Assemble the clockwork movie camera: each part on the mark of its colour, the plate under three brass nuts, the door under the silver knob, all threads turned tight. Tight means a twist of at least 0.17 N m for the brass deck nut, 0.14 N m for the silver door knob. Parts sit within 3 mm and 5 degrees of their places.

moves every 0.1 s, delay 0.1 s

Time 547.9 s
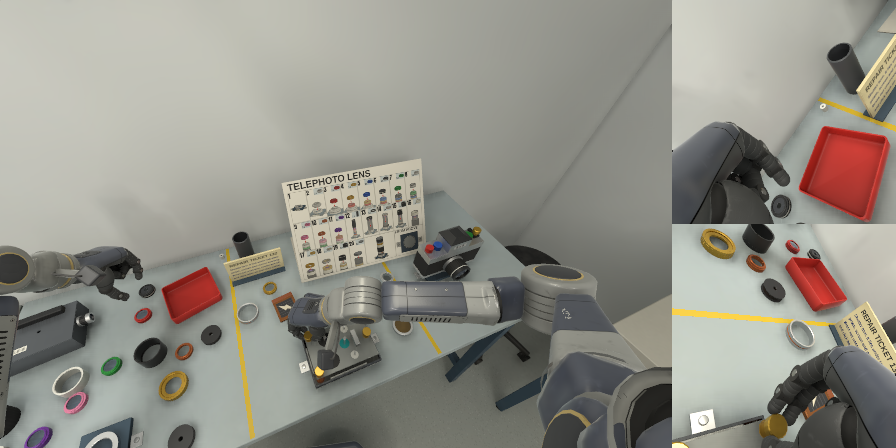C545 R482657316501600500407500537016t515531625i524562626m506562626r490541566l478539560e584596303 L387627331500600500494500400021t515478625i515428626m506456574r490460566l479461560e390614238

Rt502520493i498492497m499488496r500500498l501501498
Rt503527489i498488495m499485494r500500497
Rl501501497
Ri498488495r500500497
Rr500500497l500500498
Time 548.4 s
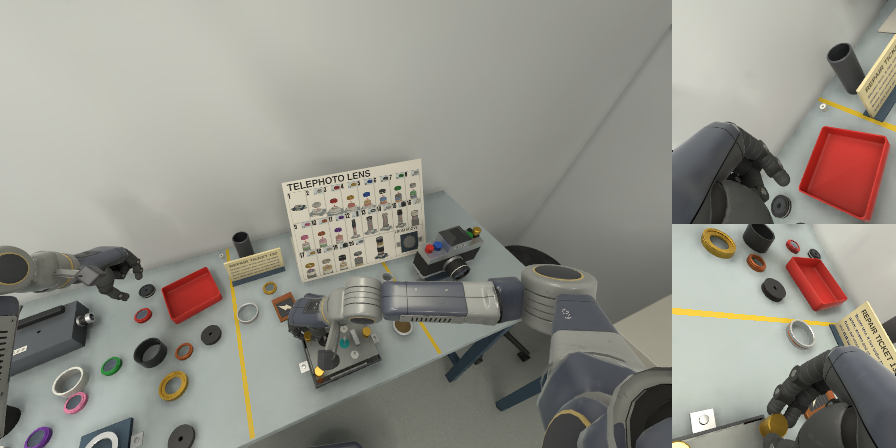C545 R482657316501600500407500537012t515533624i524561625m506559625r490541563l479540557e584596303 L387627331500600500494500400021t515478625i515428626m506456574r490460566l479461560e390614238

Rr500500497l500500498
hold
Rt503525490r500500497l500501498
hold
Rr500501497l500501498
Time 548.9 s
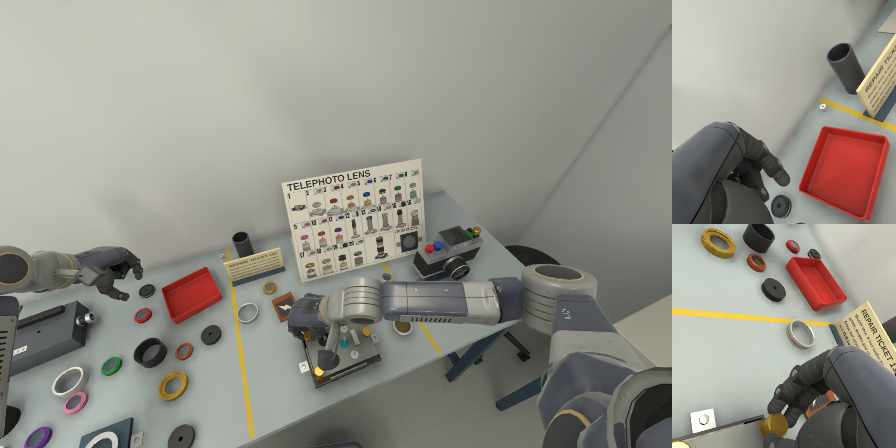C545 R482657316501600500407500537012t515533624i524561625m506559625r490540559l479540554e584596303 L387627331500600500494500400021t515478625i515428626m506456574r490460566l479461560e390614238

hold
Rl500501498
Rr499501499
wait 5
R500499499500501500500
R500499499500508500500
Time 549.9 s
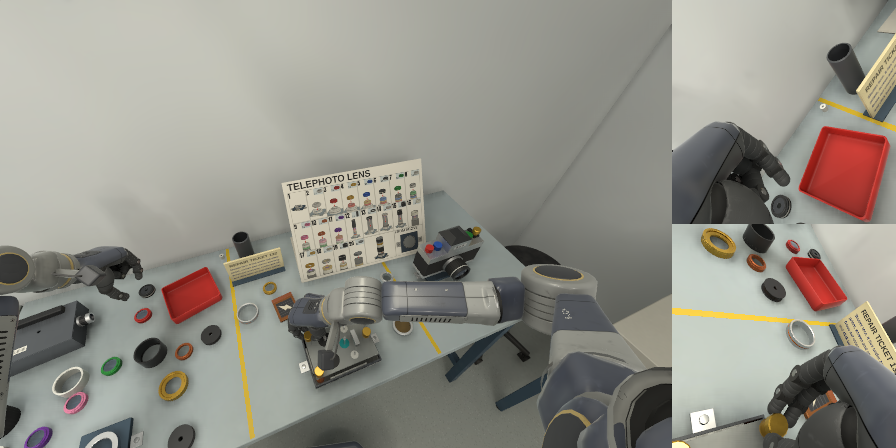C545 R482657316501600500407500538012t515533624i524561625m506559625r490542556l478542551e584596303 L387627331500600500494500400021t515478625i515428626m506456574r490460566l479461560e390614238

R500499499500515500500
R500499499500518500500t503529488i498486495m500486494r500501499
R500499499500518500500t504532486i497484494m500484493
R500499499500518501500t504535483i497482493m499483491
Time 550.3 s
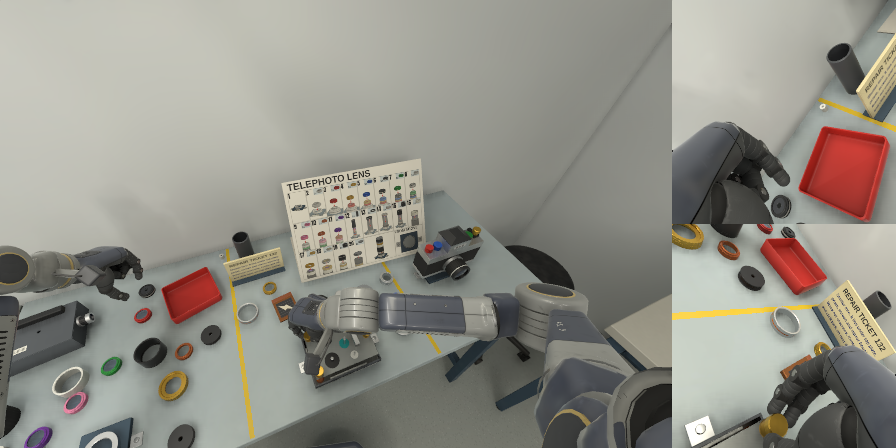C545 R482657316501600500419501559012t515533624i524560625m507559625r490543556l478542551e582605298 L387627331500600500494500400021t515478625i515428626m506456574r490460566l479461560e390614238

R500499499500519501500e490517490
R500499499500519500500t505535483i497483493
R500499499501517500500m501485492
R500499499501511500500
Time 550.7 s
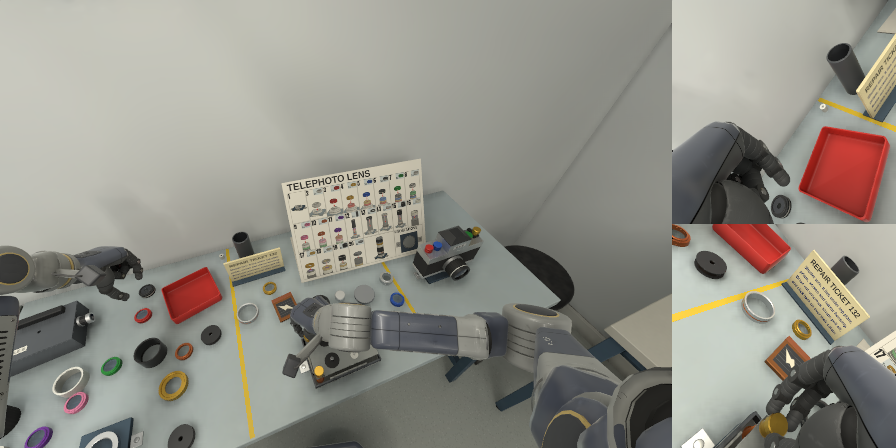C545 R482657316500600500438500578010t514534624i525560625m505556624r490543556l478542551e577613293 L387627331500600500494500400021t515478625i515428626m506456574r490460566l479461560e390614238

hold
R499499498i495482492m498486493
hold
R499499498500500500500
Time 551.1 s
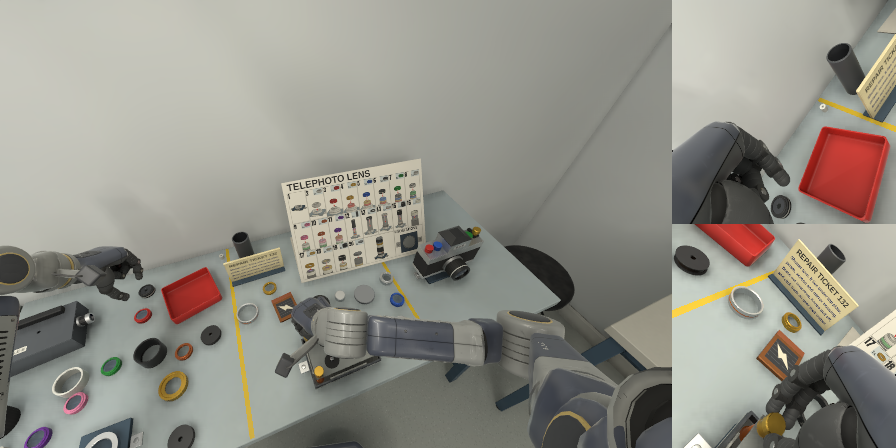C545 R482657316500600500441500581010t515533624i525560625m506556624r490543556l478542551e576613292 L387627331500600500494500400021t515478625i515428626m506456574r490460566l479461560e390614238

R499499499500504500500
R500499499500508500500
R500499499500509500500
R499499499500508500500
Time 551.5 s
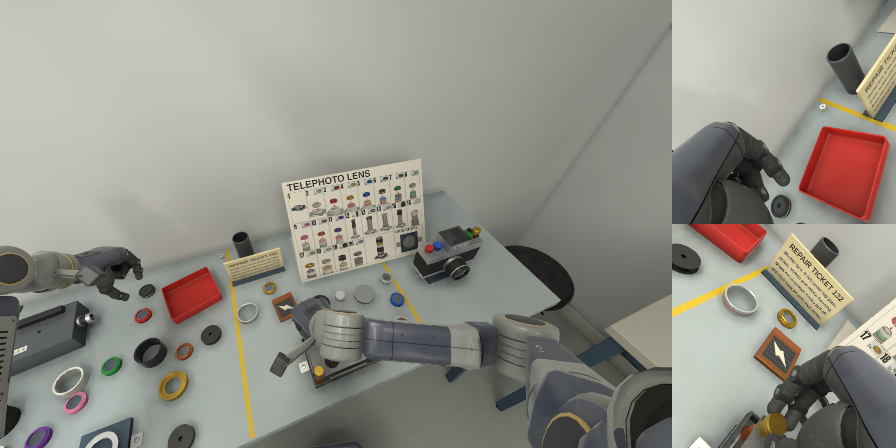C545 R482657316500600500447500585010t514534624i524561625m505556624r490543556l478542551e575615292 L387627331500600500494500400021t515478625i515428626m506456574r490460566l479461560e390614238

R500499499500505500500
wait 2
Rt503519493i498490496m500494497
Rt500501500i500500501m500499500
Rt500499500i500501500m500501500
Rt500498500i500503500m500503500
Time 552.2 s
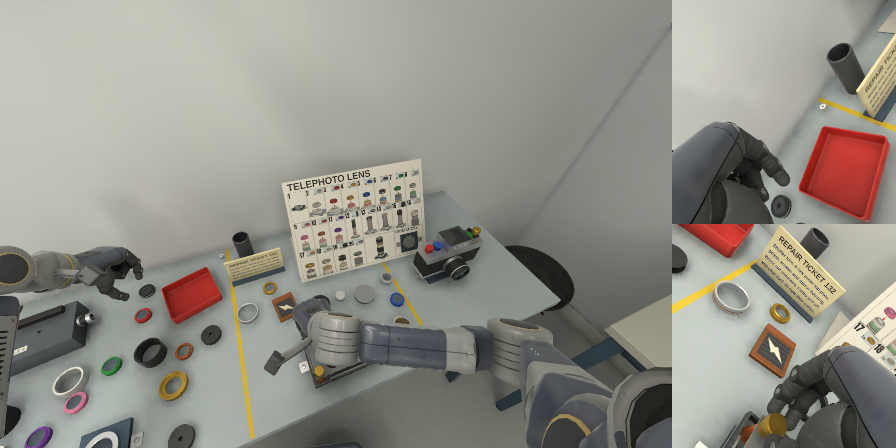C545 R482657316501600500453500588013t514532624i524562626m505557625r490543556l478542551e573617291 L387627331500600500494500400021t515478625i515428626m506456574r490460566l479461560e390614238

Rt500497499i500504499m500504499
Rt500493500i500508500m500510500r500499502l500499501
Rt501492500m501512500r500497503l500500503
Rt501495500i500503500m501508501r500498506l500499504
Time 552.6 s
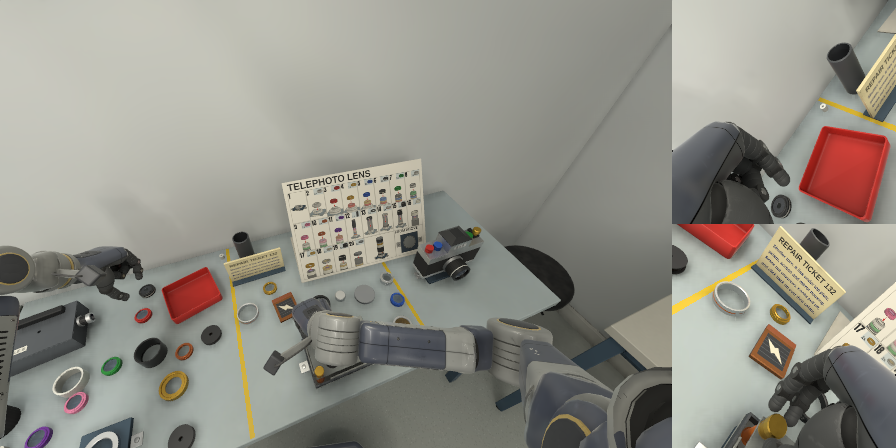C545 R482657316501600500452500588025t514527624i524568625m505564624r490542557l478541552e573617291 L387628331500600500494500400021t515478625i515428626m506456574r490460566l479461560e391614238

Rr500499504
Rl501498505
Rt500501500r500500502
Rr500500502
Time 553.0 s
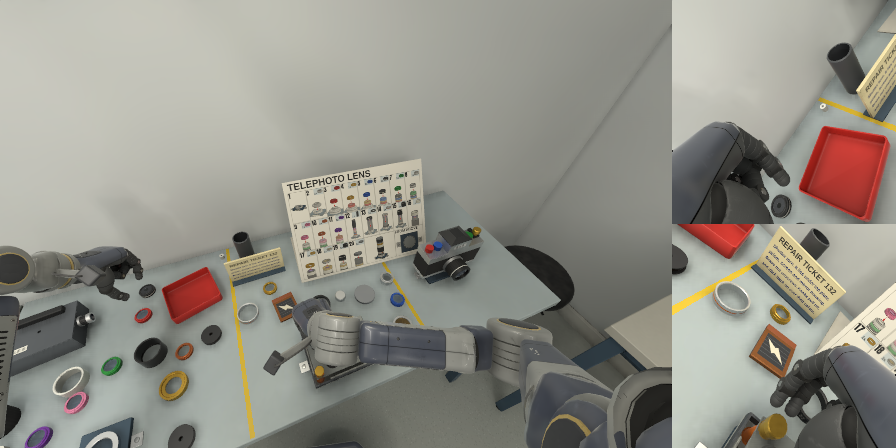C545 R482657316501600500452500588032t515523624i524570625m506570625r490540562l478540557e573617291 L387628331500600500494500400021t515478625i515428626m506456574r490460566l479461560e391614238

Rr500500502l500500502
Rr500500502
R501498499r500500502
R500495499r500500502l501500500
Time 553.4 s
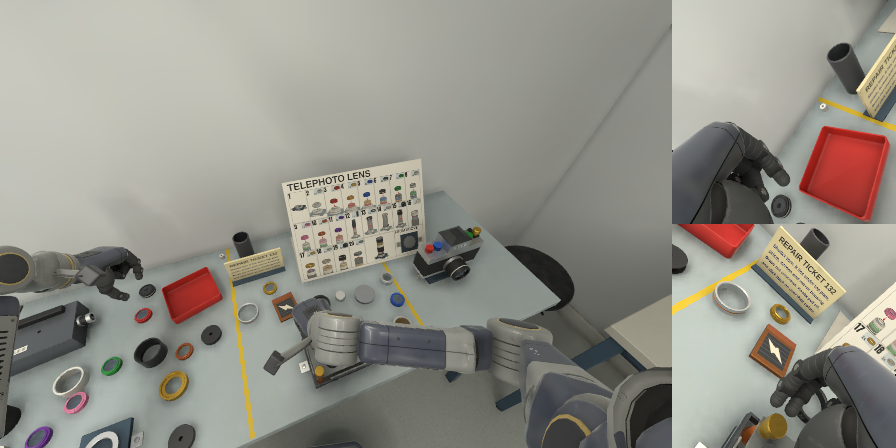C545 R482657316501600500453500588031t515524624i524570625m506570625r490540565l478539560e573617291 L387628331500600500494500400021t515478625i515428626m506456574r490460566l479461560e391614238

R500493499500490500500e508490508
R501492499500471500500e523474516
R502492499500458500500e530460523
R502493499500454501500e525450527
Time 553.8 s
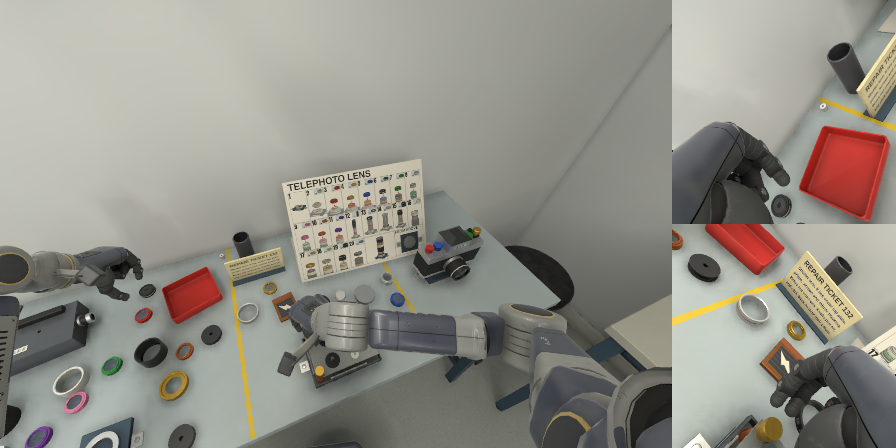C545 R482654315501600500424501564031t515524624i524570625m506570625r490540566l479539559e581606297 L387627331500600500494500400021t515478625i515428626m506456574r490460566l479461560e391614238

R501493500500465501500
R501495501500484501500
R500498499
hold
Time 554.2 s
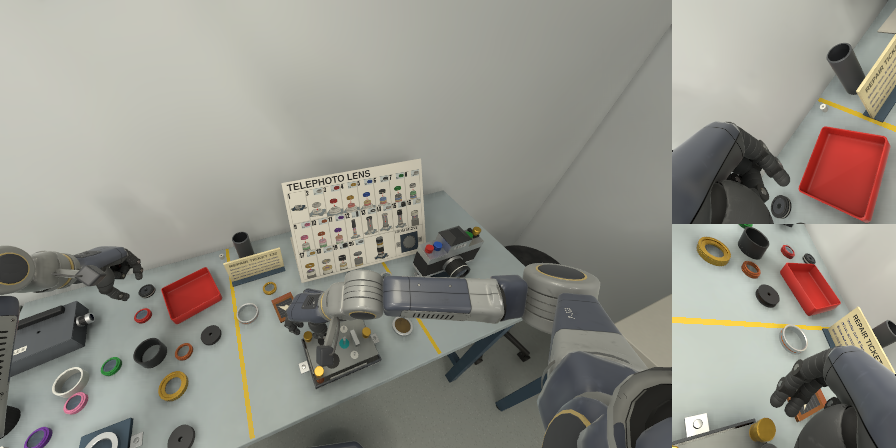C545 R482652316501600500407500537031t515524624i524570625m506570625r490540566l479539559e584595303 L387627331500600500494500400021t515478625i515428626m506456574r490460566l479461560e390614238

hold
R501505499
R500510499
R500511499
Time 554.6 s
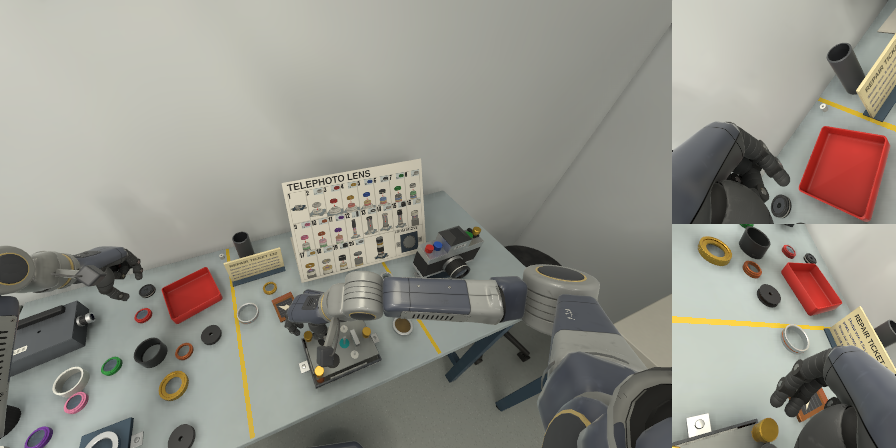C545 R481655316500600500407500537031t515524624i524570625m506570625r490540566l479539559e584597302 L387627331500600500494500400021t515478625i515428626m506456574r490460566l479461560e390614238

R501509498
R501505499
hold
hold
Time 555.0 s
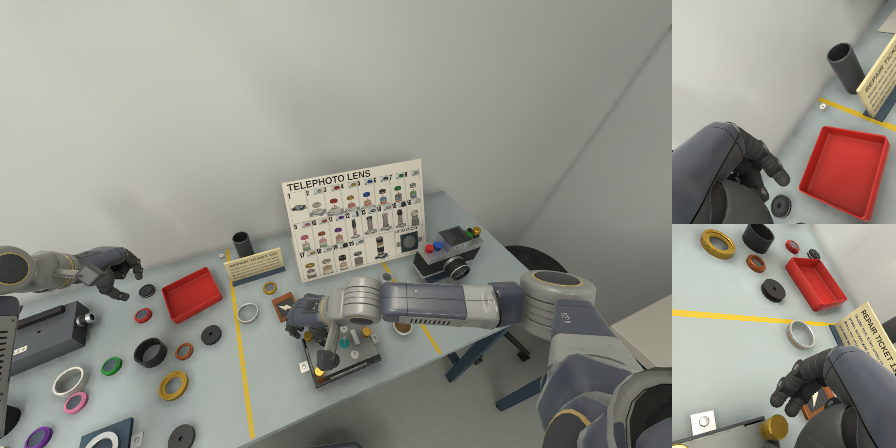C545 R481657316500600500407500537031t515524624i524570625m506570625r490540566l479539559e584598302 L387627331500600500494500400021t515478625i515428626m506456574r490460566l479461560e390614238

hold
Rt500504500i499496500m500496500
hold
Ri500496500m500496500
Rt500503500i500496500m500496500
Ri500496500m500496500
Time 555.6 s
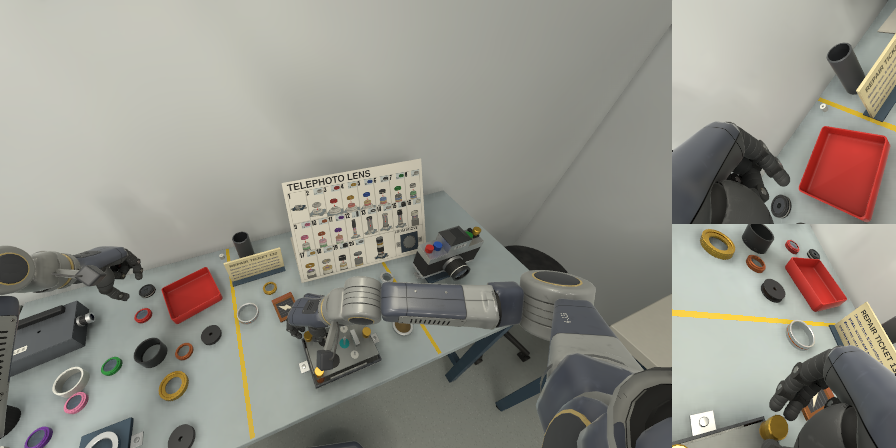C545 R481657316500600500407500537022t515528624i524565625m506565625r490540566l479539559e584598302 L387627331500600500494500400021t515478625i515428626m506456574r490460566l479461560e390614238

Rt500503500i500496500m500496500
Rt500503500i500496500m500495500
Rt500501500i500496500m500495500
Rt500498500i500500501m500495500
Rt501512496i499495498m500495497r500500499l500500499
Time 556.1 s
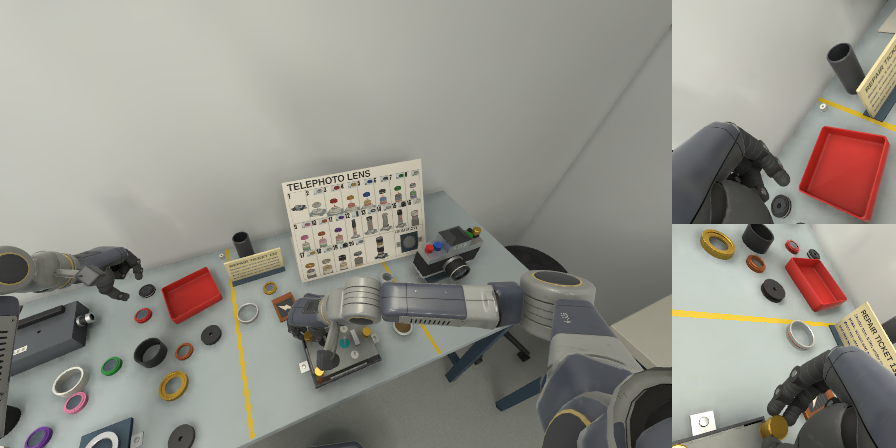C545 R481657316500600500407500537016t515529624i524561626m506560626r490540566l479539559e584598302 L387627331500600500494500400021t515478625i515428626m506456574r490460566l479461560e391614238

Rt503527490i498488495m500489494r500500497l500500497
Rt503529489i498487495m500489494
Rt502525491i498489496r500500497
Rt502525490m499488494r500500497l501501498
Rt502526490i497488495l501501498
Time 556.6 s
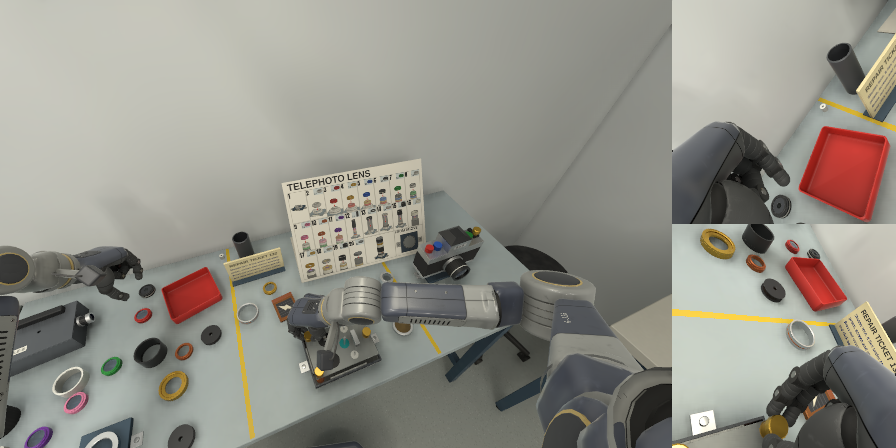C545 R481657316500600500407500537012t516532624i524559625m507560625r490540562l479539557e584598302 L387627331500600500494500400021t515478625i515428626m506456574r490460566l479461560e390614238

Rr500500497l501501498
Rt502527489i498487495m499487494r500501497l500500498
Rm499487493l500500498
Rt503528488m500486493r500501498l500500498
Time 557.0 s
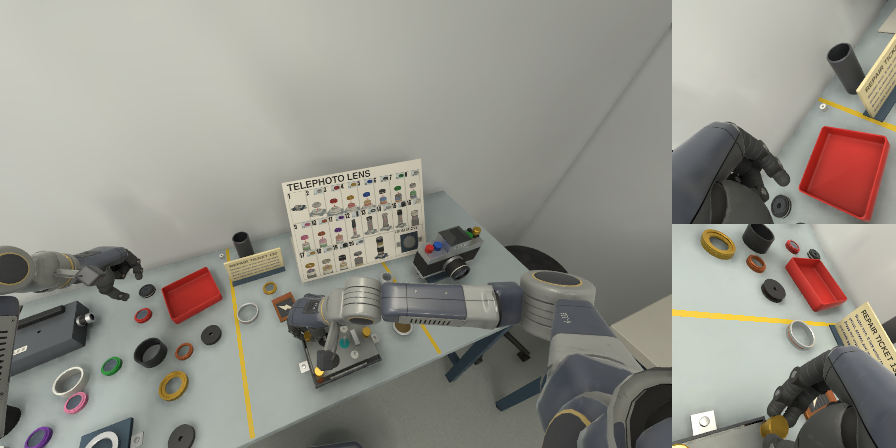C545 R481657315500600500407500537012t515532624i524559625m505559625r490541558l479540553e584598302 L387627331500600500494500400021t515478625i515428626m506456574r490460566l479461560e390614238

Rt503529488i497487495m500486493r500501498l500501498
Rt503529487
Rt503530487i497486495m499485493r500501499
Rt503532485i497485494m499484492r499501499l500501499
Rt504534484i497484493m500483491
Rr499501499
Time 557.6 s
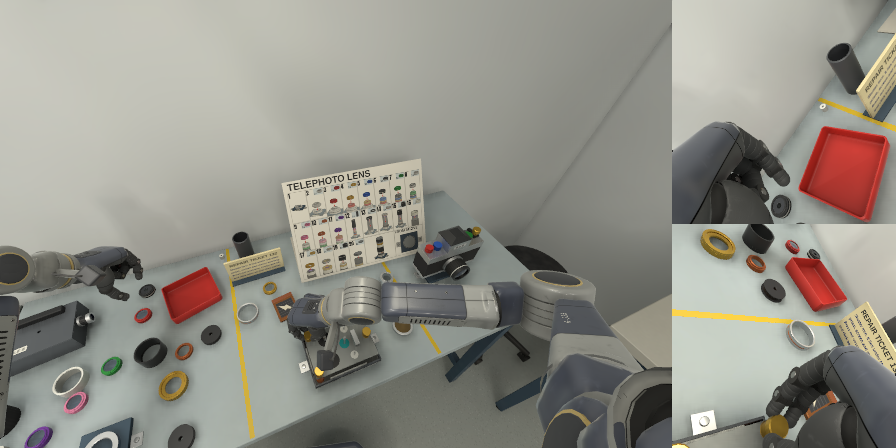C545 R481657316500600500407500537011t516533623i524559625m505558625r490542556l478542551e584598302 L387627331500600500494500400021t515478625i515428626m506456574r490460566l479461560e390614238

Rm500485492
hold
hold
hold
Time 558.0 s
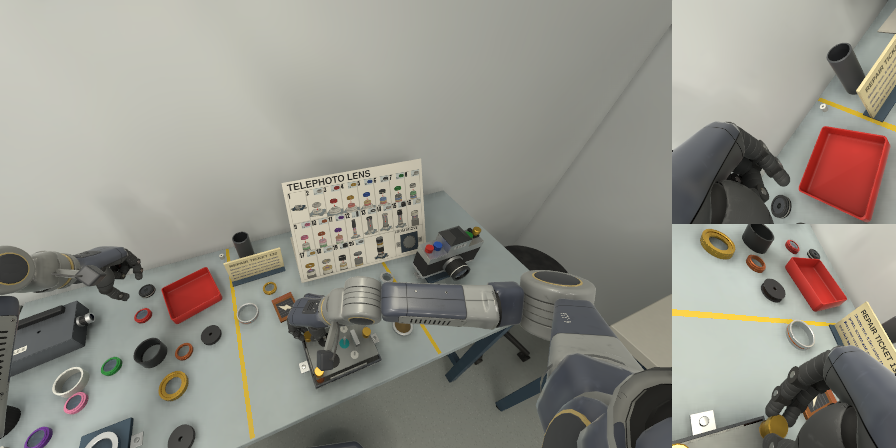C545 R481657316500600500407500537011t515533624i525558625m506559625r489543556l478542551e584598302 L387627331500600500494500400021t515478625i515428626m506456574r490460566l479461560e390614238

R500500499500507500500
R500500499500515500500
R500500499500518500500
R500500499500519500500
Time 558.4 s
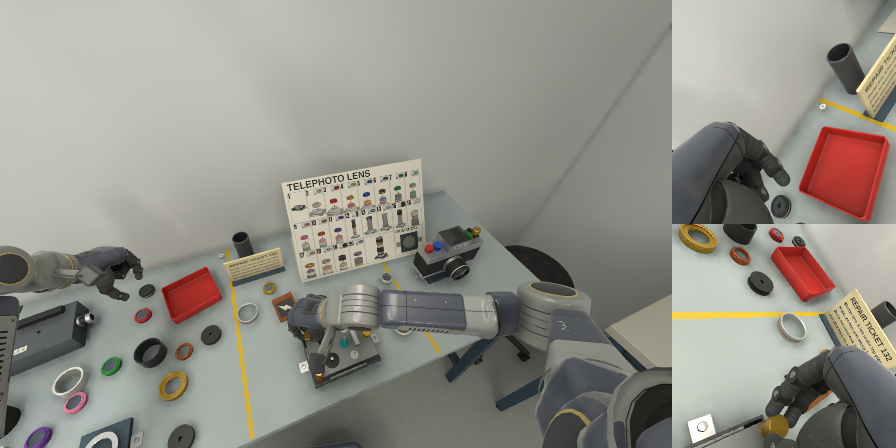C545 R481657315500600500415500553011t515533624i525558625m505559625r489543556l478542551e582605298 L387627331500600500494500400021t515478625i515428626m506456574r490460566l479461560e390614238

R500499499500519500500
R500499499500519500500e490516491
R501499499500518500500
R501499499501517500500
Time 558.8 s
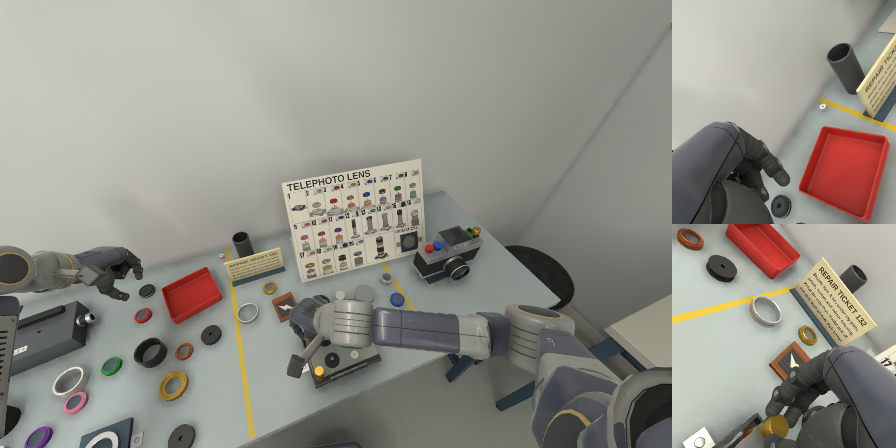C545 R481657315500600500433500574011t514533624i525558625m505559625r489543556l478542551e578612293 L387627331500600500494500400021t515478625i515428626m506456574r490460566l479461560e390614238

R501499499501511500500t505531486i496486494m500485492
R501499499500504500500t505526490i496489496m500487494
Rt505524490i497490496m500488494r500501500
hold
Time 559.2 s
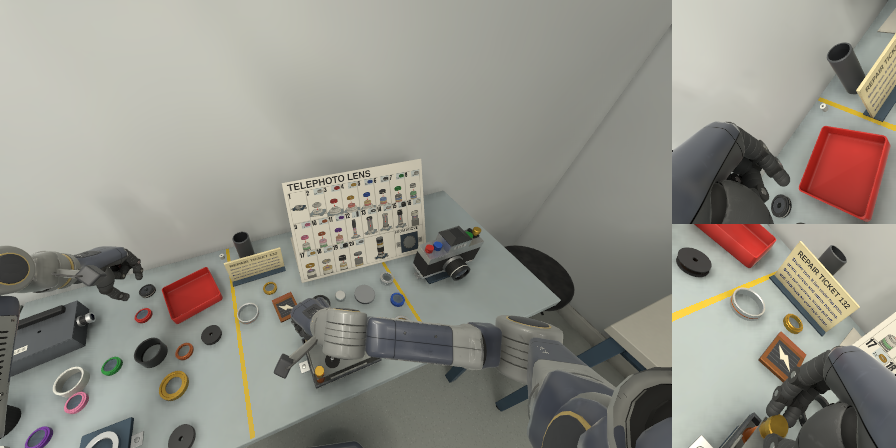C545 R482657316500600500441500581012t516533624i524559625m506559625r489543556l478542551e576615291 L387628331500600500494500400021t515478625i515428626m506456574r490460566l479461560e391614238

hold
hold
R500500499500504500500
R500500499500508500500
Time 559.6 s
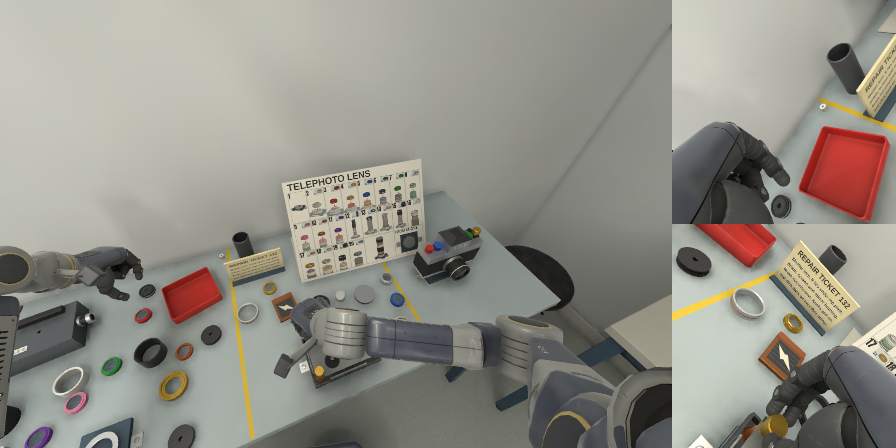C545 R482657315500600500442500581012t516533624i524559625m506559625r490543556l478542551e576615291 L387628331500600500494500400021t515478625i515428626m506456574r490460566l479461560e390614238

R500499499500509500500t503526490i497488496
R500499499500508500500t503529488i497486495m499486493
R500500499500505500500t504532485i496484494m499484492
Rt504534484i496484493m499483491
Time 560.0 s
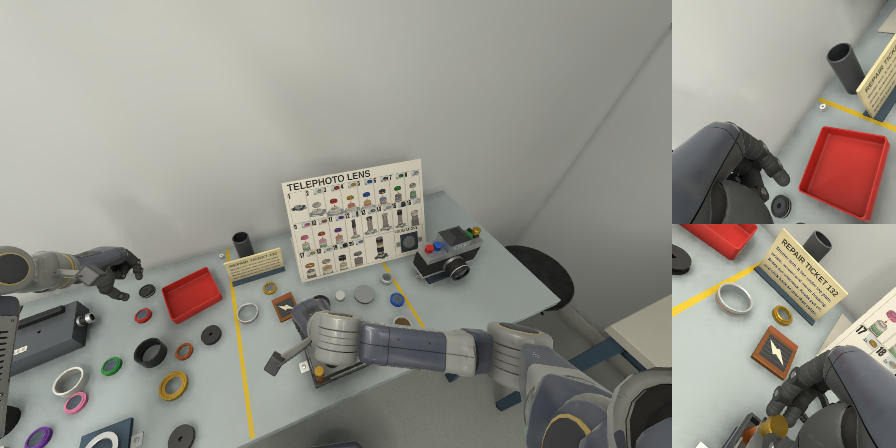C545 R481657315500600500452500588011t516533624i524559625m506559625r490543556l478542551e572618289 L387628331500600500494500400021t515478625i515428626m506456574r490460566l479461560e390614238

hold
hold
hold
Rt502518494i499491497m501492496
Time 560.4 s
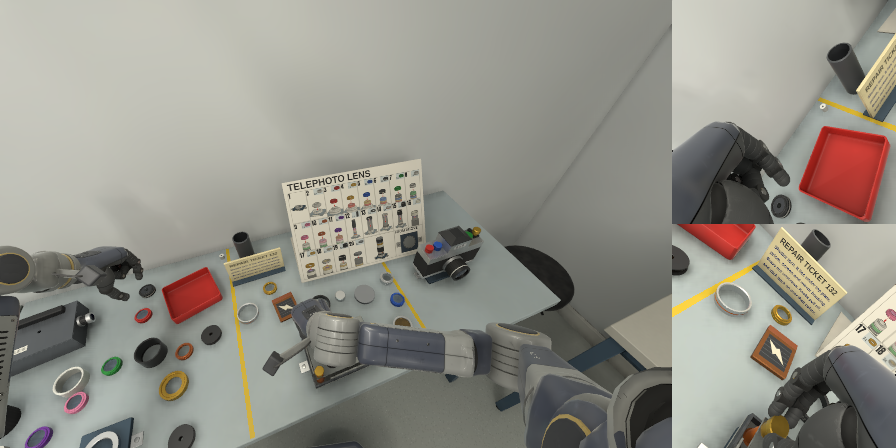C545 R481657316500600500452500588012t516532624i522560625m505559625r490543556l478542551e572618289 L387628331500600500494500400021t515478625i515428626m506456574r490460566l479461560e391614238

Rt499500500i501500500m501500500
Rt500499500i500501500m500501500
Rt500498500i499503500m499503500
Rt500497500i499504500m499503500
Rt500493500i500508500m500508500r500499502l500499501
Ri501507500m501507500r500498505l501498505
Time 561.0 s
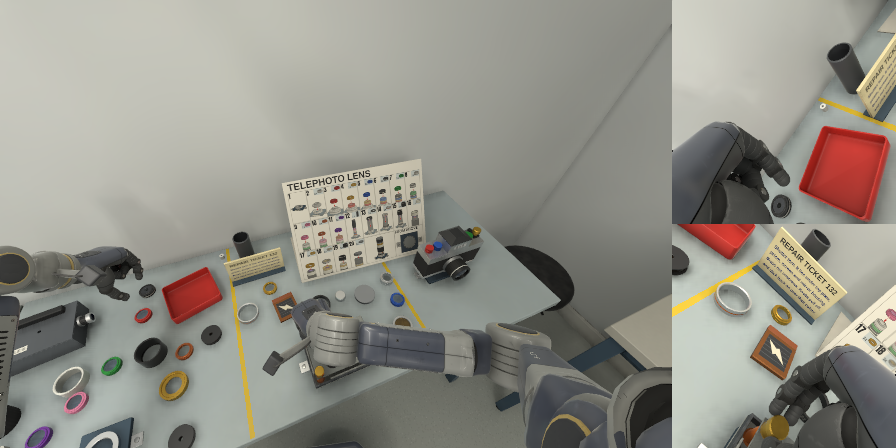C545 R481657316501600500452500588019t515529624i522564625m504563625r490543556l478542551e572618289 L387628331500600500494500400021t515478625i515428626m506456574r490460566l479461560e391614238

Rr500499504l500498503
Rt500499500m501502500r500498506l501498505
Rr500499505l501499504
Ri501500500l501499504
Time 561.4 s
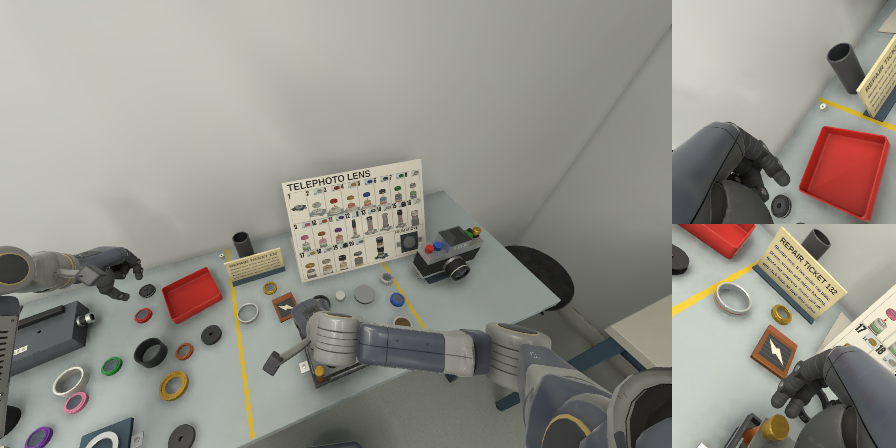C545 R481658316501600500452500588031t515523624i523570625m505569625r490541561l478540555e572618289 L387628331500600500494500400021t515478625i515428626m506456574r490460566l479461560e391614238

Rr500500502
Rr500500502
Rl500500501
R501498499
R501495499
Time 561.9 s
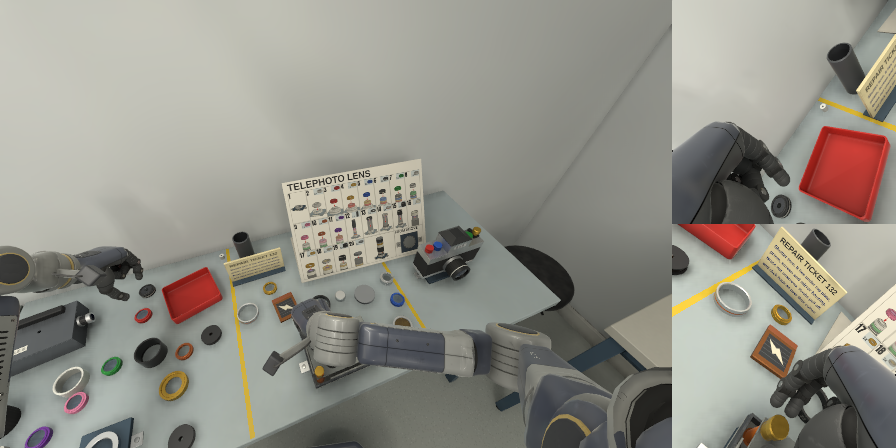C545 R481657316500600500452500588031t515524624i524570625m506569625r490541566l478539559e572618289 L387628331500600500494500400021t515478625i515428626m506456574r490460566l479461560e391614238

R501492499500490500500
R501492499500471500500e523475517
R502492500500458500500e531460525
R502493499500454500500e526452528
